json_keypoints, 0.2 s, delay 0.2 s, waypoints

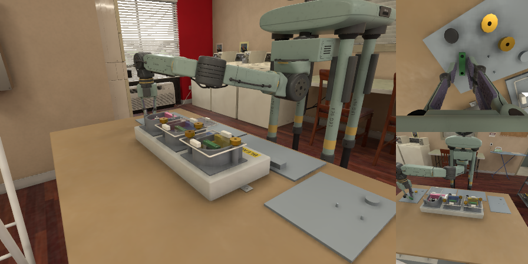R 639 -443 30, -1 -1 -100, -86 51 0, 24. Base. Camera 1073 500 309, -56 -75 -34, -79 61 -3
{"arm": {"points": [640.0, -442.8, 149.6, 658.2, -454.8, 29.5, 620.4, -432.1, 29.6]}, "base": [0.0, 0.0, 0.000]}

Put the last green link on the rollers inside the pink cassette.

{"arm": {"points": [639.4, -442.8, 138.6, 651.3, -450.7, 18.6, 627.3, -436.2, 18.5]}, "base": [-0.4, 0.3, 0.000]}
